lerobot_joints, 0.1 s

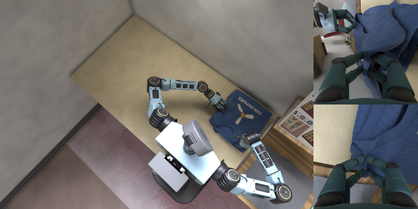R joints 57 63 -74 132 67 -86 48, 360 -194 68, 7 3 -100, 94 32 7, 0, tips 19 -8 129, 19 7 129, -19 8 129, -19 -8 129. L joints 49 52 -70 105 117 -41 -66, 443 24 109, 4 -88 -46, -2 46 -89, 0, tips 19 10 128, 19 -6 126, -19 -8 127, -19 8 127. Torso joints 671. Base. Camera -130 -108 1700, 18 29 -94, 69 -72 -9
{"right_j1.pos": 56.9, "right_j2.pos": 63.0, "right_j3.pos": -74.4, "right_j4.pos": 131.6, "right_j5.pos": 66.6, "right_j6.pos": -86.1, "right_j7.pos": 48.0, "right_grip.pos": 0, "right_thumb_x.pos": 18.6, "right_thumb_y.pos": -8.4, "right_thumb_z.pos": 129.2, "right_index_x.pos": 18.6, "right_index_y.pos": 7.1, "right_index_z.pos": 128.7, "right_middle_x.pos": -18.6, "right_middle_y.pos": 8.0, "right_middle_z.pos": 129.5, "right_ring_x.pos": -18.6, "right_ring_y.pos": -7.9, "right_ring_z.pos": 129.2, "left_j1.pos": 48.9, "left_j2.pos": 51.7, "left_j3.pos": -70.1, "left_j4.pos": 105.0, "left_j5.pos": 117.3, "left_j6.pos": -40.6, "left_j7.pos": -65.9, "left_grip.pos": 0, "left_thumb_x.pos": 19.0, "left_thumb_y.pos": 10.3, "left_thumb_z.pos": 127.5, "left_index_x.pos": 18.6, "left_index_y.pos": -6.1, "left_index_z.pos": 126.2, "left_middle_x.pos": -18.6, "left_middle_y.pos": -7.8, "left_middle_z.pos": 127.4, "left_ring_x.pos": -18.6, "left_ring_y.pos": 7.8, "left_ring_z.pos": 127.2, "t1.pos": 670.9, "forward.pos": 0.0, "left.pos": 0.0, "turn_left.pos": 0.0}

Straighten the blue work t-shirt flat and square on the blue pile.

{"right_j1.pos": 57.2, "right_j2.pos": 63.3, "right_j3.pos": -74.0, "right_j4.pos": 132.6, "right_j5.pos": 67.3, "right_j6.pos": -86.8, "right_j7.pos": 48.5, "right_grip.pos": 0, "right_thumb_x.pos": 18.5, "right_thumb_y.pos": 18.3, "right_thumb_z.pos": 111.5, "right_index_x.pos": 18.6, "right_index_y.pos": -30.4, "right_index_z.pos": 97.8, "right_middle_x.pos": -18.6, "right_middle_y.pos": -30.7, "right_middle_z.pos": 96.6, "right_ring_x.pos": -18.6, "right_ring_y.pos": 30.6, "right_ring_z.pos": 97.4, "left_j1.pos": 48.8, "left_j2.pos": 53.0, "left_j3.pos": -70.0, "left_j4.pos": 106.8, "left_j5.pos": 117.3, "left_j6.pos": -40.4, "left_j7.pos": -65.2, "left_grip.pos": 0, "left_thumb_x.pos": 18.9, "left_thumb_y.pos": -12.7, "left_thumb_z.pos": 114.0, "left_index_x.pos": 18.6, "left_index_y.pos": 25.9, "left_index_z.pos": 102.0, "left_middle_x.pos": -18.6, "left_middle_y.pos": 26.3, "left_middle_z.pos": 100.9, "left_ring_x.pos": -18.6, "left_ring_y.pos": -26.0, "left_ring_z.pos": 101.6, "t1.pos": 670.9, "forward.pos": -0.1, "left.pos": 0.0, "turn_left.pos": 0.0}
